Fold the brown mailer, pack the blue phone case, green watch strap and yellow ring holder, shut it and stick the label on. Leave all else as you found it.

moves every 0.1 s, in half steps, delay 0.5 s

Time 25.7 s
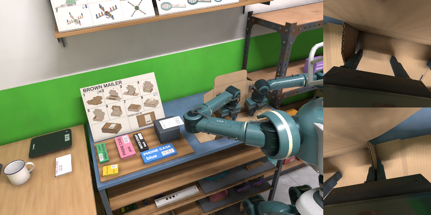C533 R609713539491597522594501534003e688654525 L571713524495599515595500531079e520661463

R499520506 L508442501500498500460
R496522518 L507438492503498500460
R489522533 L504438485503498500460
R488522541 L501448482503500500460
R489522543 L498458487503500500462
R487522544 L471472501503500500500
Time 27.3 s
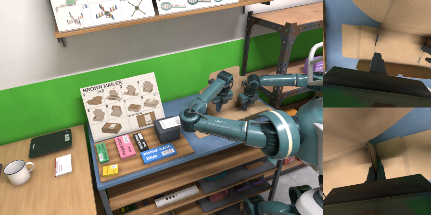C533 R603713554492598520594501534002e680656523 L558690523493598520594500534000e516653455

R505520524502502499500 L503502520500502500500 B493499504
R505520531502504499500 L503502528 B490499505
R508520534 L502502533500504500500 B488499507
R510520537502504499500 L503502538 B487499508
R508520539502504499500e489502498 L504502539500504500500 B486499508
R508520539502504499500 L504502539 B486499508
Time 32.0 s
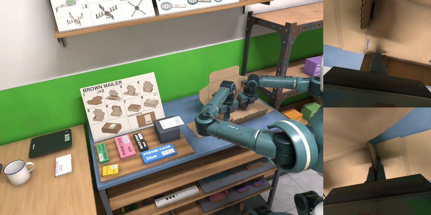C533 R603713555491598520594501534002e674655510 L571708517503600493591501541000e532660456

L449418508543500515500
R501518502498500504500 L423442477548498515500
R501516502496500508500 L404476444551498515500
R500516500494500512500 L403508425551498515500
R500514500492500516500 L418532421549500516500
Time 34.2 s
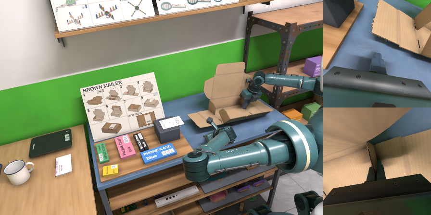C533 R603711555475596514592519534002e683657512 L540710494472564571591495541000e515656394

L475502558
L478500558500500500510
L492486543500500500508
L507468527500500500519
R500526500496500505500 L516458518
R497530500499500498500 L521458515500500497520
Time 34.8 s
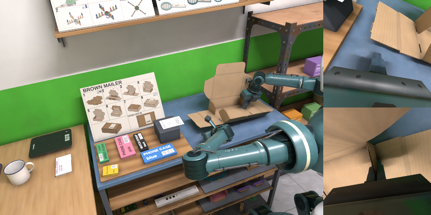C533 R603711555475596514592519534002e683657512 L537711501472564571591495541000e515658400

R497530500502500493500 L524458512502500496500
R499530498503500490500 L522462513502500496500e498490514
R500528500505500486500 L513476508
R500526500505500486500 L505492504
R500522500503500490500
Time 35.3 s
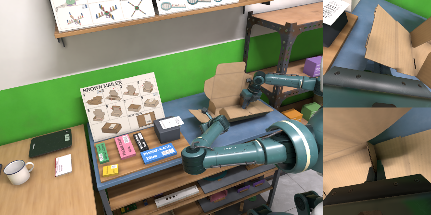C533 R603710555475596514592519534002e683657512 L536705509472564571591495541019e514659405

R500518500502500493500
hold
hold
hold
L500500480
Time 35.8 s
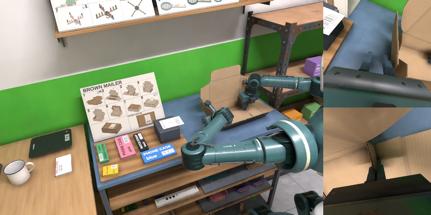C533 R603713555489597519594504534002e676656510 L541697511474564572591492540030e514658408

L501498457
L504494445497500500500
L512488445493500500506
L534474455484502499500
L559466472478502497500
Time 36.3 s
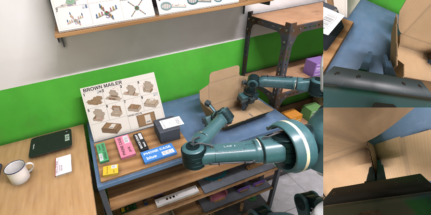C533 R603713555491597520594502534002e675656510 L541697511474564572591492540030e514658408

L580472508473502497500
L588484540470500497500e510502656
L576492546475500496500e525496643
L556494533483500497500e524496597
L530498518492500499500e513496548
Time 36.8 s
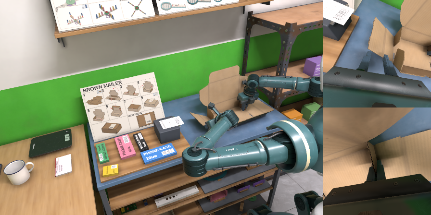C533 R603713555491597521594501534002e675656510 L544693498474568569591494541036e515655399

Re500502500
hold
hold
hold
hold
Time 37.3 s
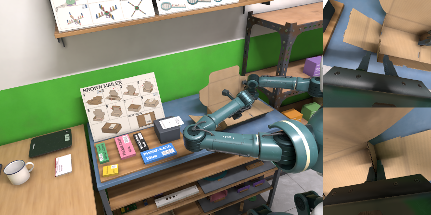C533 R603713555491597521594501534002e675656510 L565688504477582552591500541036e518655430

L493524515500500500492
L487546529
L484558536
L483560537
L483562537
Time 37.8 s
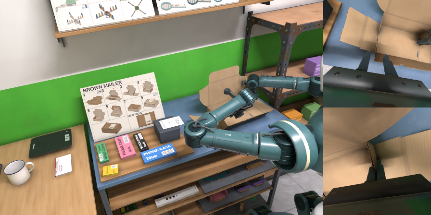C533 R603713555491597521594501534002e675655510 L566688505477583551591500541036e518654432

L483560537
L482550540
L483534542
L483518542
L482508540
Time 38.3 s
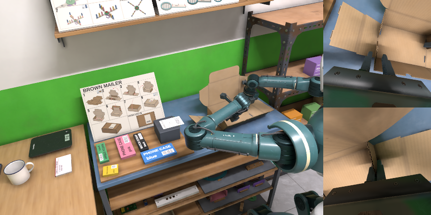C533 R603713555491597521594501534002e675655510 L562699512477583551591500541028e519659433

L482504540
L484508536500500500488
L486510532
L488514528
L491518519
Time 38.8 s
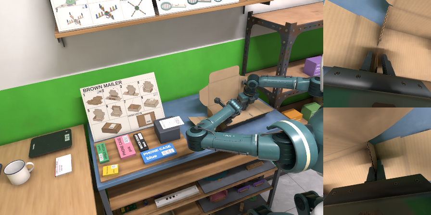C533 R603713555491597521594501534002e675655510 L558711523477583551591500541028e521663437

L495520511
L496518505
L497518502500500500484
hold
L498518501
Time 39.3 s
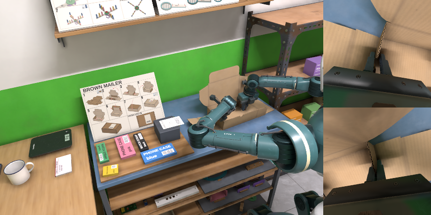C533 R603713555491597521594501534002e675655510 L554712532477583551591500541016e523664442

hold
hold
hold
hold
hold
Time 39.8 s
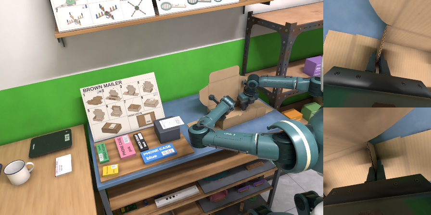C533 R603713555491597521594501534002e674655510 L553712533477583551591500541007e524664442

R498510501499500498526
R500500500 L500516500
R499476496
R503446490
R507426485
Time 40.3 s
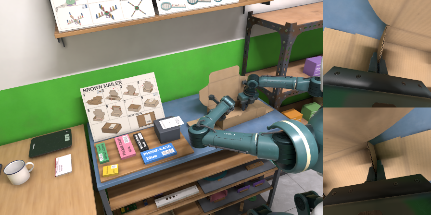C533 R603713555491597521594501534002e674655510 L553712533477583551591500541003e524664442

R510422476500498500500
R521430445499492498500e547456510
R540444416495490496500e568458512
R570472409491492494500
R590502420488496494472
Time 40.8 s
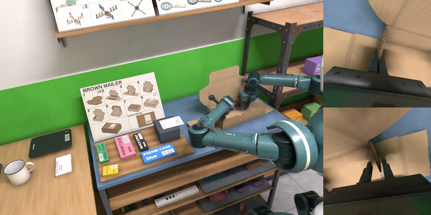C533 R604707553492598520594501534028e676652510 L553712533477583551591500541003e523664442

R578542443488500497500
R551576468489500495500
R523588501491500494500
R501580529492500496500e491536501
R486554552e471524501
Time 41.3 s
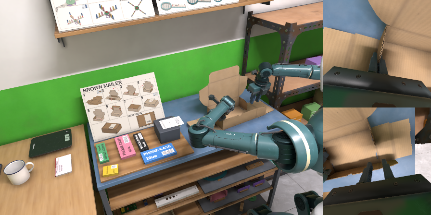C533 R616690534493598517592500540028e697643514 L553712533477583551591500541003e523664442

R476524562496500498500e456512500
R459508555493500498500e433504497
R440502544492500496500
R429500518489500495500 L502516499
R427500491489502495500
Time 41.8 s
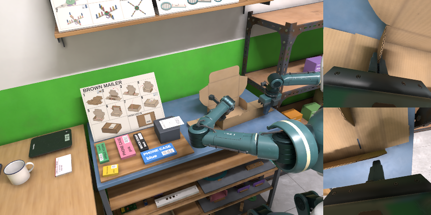C533 R626707531496599510592500540000e702651515 L553712533477583551591500541003e523664442

R436502467488502494500
R448502449488500494500
R468502446490500497500
R485502456493500498500
R497502475
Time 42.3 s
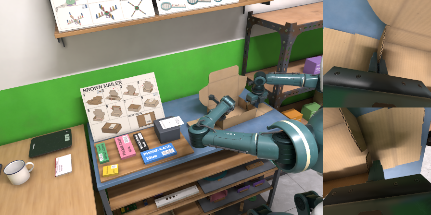C533 R613710543499600502592500540000e682654512 L553712533477583551591500541003e524664442

R497498490500500500500
R500474507509500506500
R501444519521500509500e534456512
R512418531533500515500
R529412536541500519500
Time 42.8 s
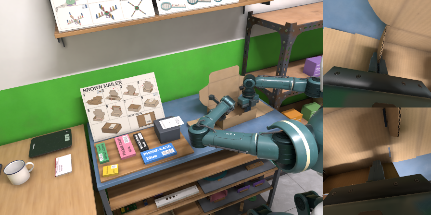C533 R602710532503600493592500540000e669655508 L553712533477583551592500540003e523664442

R562440534541500522500 L496516498500498497500
R592474527538500522500 L496514498502498493500
R609502520539500523500 L496512498503498490500
R612522507542500524500 L496510498505498486500
R604548493543500521500 L496508498507498482500
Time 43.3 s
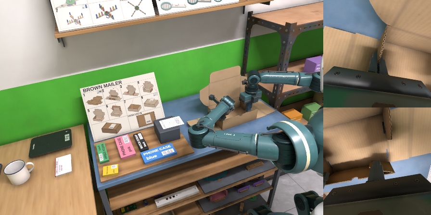C533 R603699534497600508592500540000e677647510 L553712533478583552592500539003e523664442

R590570484543502518500e613552472 L496506498506498481500
R558576485536500516500e571556475 L496506498505498484500e496498488
R522568493525500511500e531552488 L496504498503498488500
R503548500515500507500 L498504497501498492500
R497518502
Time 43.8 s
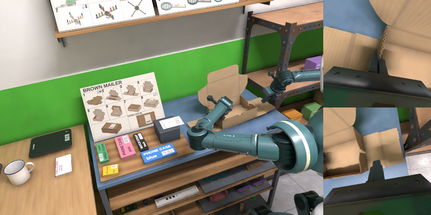C533 R628693541476585546592505540000e716645513 L553712533484582554592492539003e522665439

L499504498
hold
hold
R493502515
R482502536500502500500
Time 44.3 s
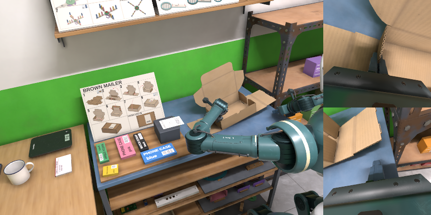C533 R641710539466565568591506540000e733659509 L553712533495581559590478539003e520665434

R473500547
R471496548500502500510
R473484534e471484511
R475470513500502500521
R477460499 L499504498498498501500
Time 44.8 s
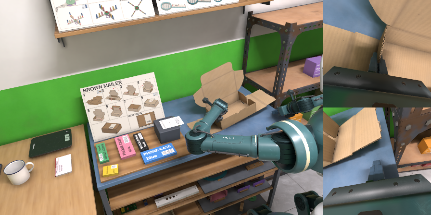C533 R640710540466564569591505540000e732659509 L553712533494581559589478539003e520665434

R477456492500500503519 L499506498496498505500
R476456490498500504500 L500508497494500512500
R469456488495498506518 L503510498490500517500
R469456488493500508500 L502512499490500520500
R468458486490500510516 L502514499489502523500
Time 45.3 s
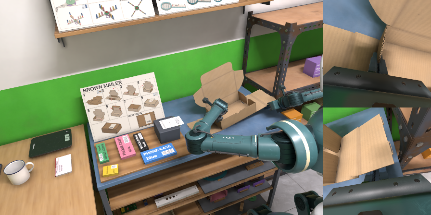C533 R633707550468564569592505538015e724657512 L553712533494581559589478539003e520665434

R462466486485498511500e481482504 L502516499491502519500
R461476487483498510506e481486504 L502516499492500513500
R463490490483498510500e478494504 L502516499496500508500
R464502492481496511500
R462510493482496513500
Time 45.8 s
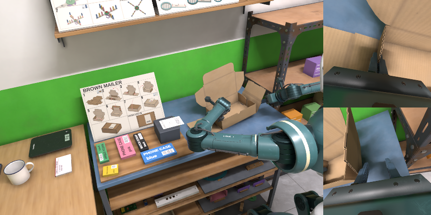C533 R626695547465565567592511538047e720652513 L553712533486582555591488541003e521664438

R462518496484496512500
R463522500484496512500
R468524506485496511493
R468526511488496507500 L502516499498502501500
R466528518488496501489
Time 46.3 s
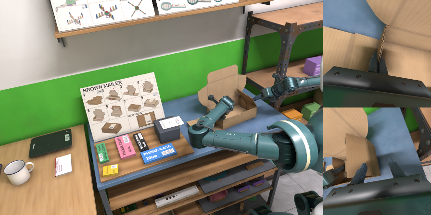C533 R617689543457571555590525537060e715650514 L553712533479583552591498541003e523664441

R467528519494496495500
R474522519499498488486
R483516517504500485500 L500516497
R482512513505500486500
R484510509507500485500
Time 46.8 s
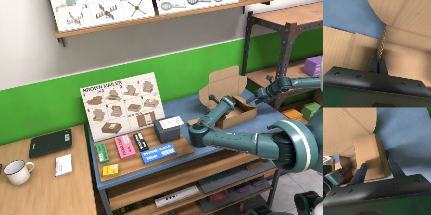C533 R608694544448574544585539535061e711655514 L553712533477583551591500541003e524664442

R486510508507498485500
R488510507507498485500
R489510505507498485497e470484497
R490510507507498485500
R490508507505500486500
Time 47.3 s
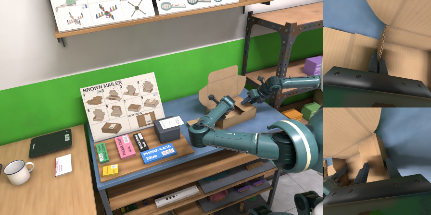C533 R602698548456579542588530536048e701654515 L552712533476583551591501542003e524664442

R492510506506500488500
R492510506508498487496
R492518506505498486500
R494530505501498492492
R497546502498498494500
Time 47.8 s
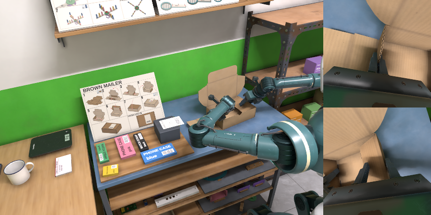C533 R601700549469582547592514538047e693651514 L552712533475583551590501543003e524664442

R494558499495498496500
R496548498
R495532496497500500490
R497516500498500501490
R498510497498500501490
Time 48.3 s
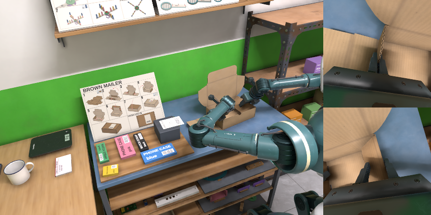C533 R601702551479583551593501538038e687650513 L552712533475583550590501543003e524664442

R503508500500502500490
R508506504500502497490
R509506506501502494490
R508506504502502493490
R505506504500504493490
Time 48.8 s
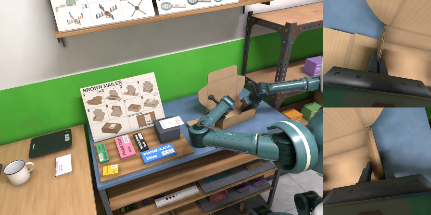C533 R602709552479585549592500539030e687654513 L552712533475583551591501542003e523664442

R502508503500504493491
R502508503501504494492
R501508502501504494493
R498508501501504494494
R497508500501504494495
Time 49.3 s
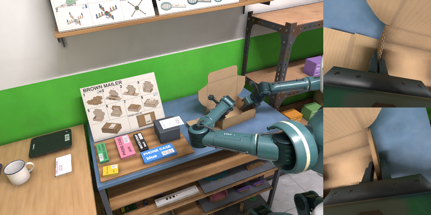C533 R603708552476584548592503540018e690654514 L552712533476583551591501542003e523664442

R496508501501504494526
R496506501499502498500
R498500501498502501500
R504498502
R502500503
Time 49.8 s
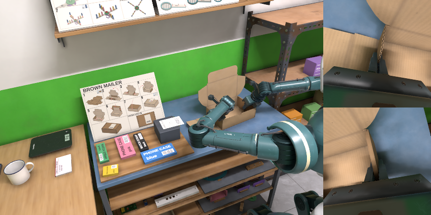C533 R604708552477584549592502540010e690654514 L552712533476583551591501542003e523664442

R489506508500498497500e486494498
R473514514501492494500
R477512512
R492506506502498499464
R501500502
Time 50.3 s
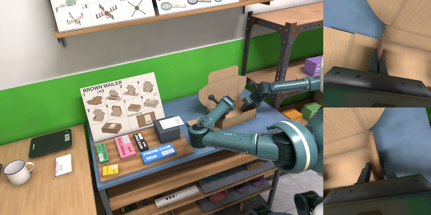C533 R604709552477585548592503540036e690654514 L552712533477583551591500541003e523664442

R503498500500498500500
R501496502
R503498500
R499498498
hold
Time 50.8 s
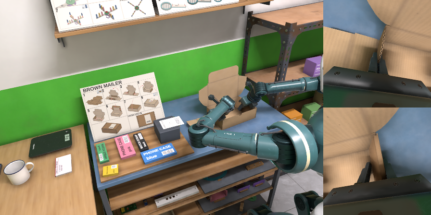C533 R601710555478585548591500542027e686654513 L552712533476583551591500541003e523664442

hold
hold
R497508500501498502509
R497518500
R497524500
R498530497503498500500
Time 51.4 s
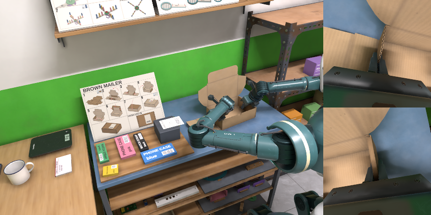C533 R603709555478585548591499542008e688654514 L552712533477583551591500541003e523664442

R498534497
R498542497503498500509
R498540497
L507516500
hold
hold
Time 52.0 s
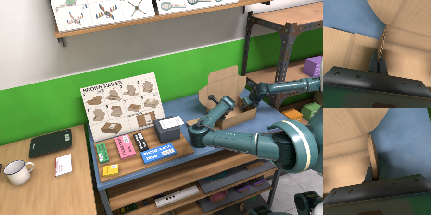C533 R603711556477584550591500542010e688655514 L552712533476583551591501541003e523664442

R499530498506498501490 L504510502499502498526
R499524498 L501500502
R499522498 L505480489
L507454472
R499522498 L517434463
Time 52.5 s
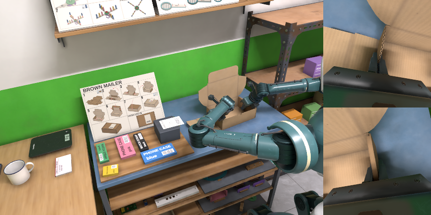C533 R603712556477584549591500542010e688655514 L552712533476583551591501541003e523664442

R499522498504500502500 L516430454
R499522498504500505500 L492438434496500495500
R499522498501500509500 L463450416496498491500
R499522498499500513500 L444480402502498493500
R499522498497500517500 L438510399513498501472
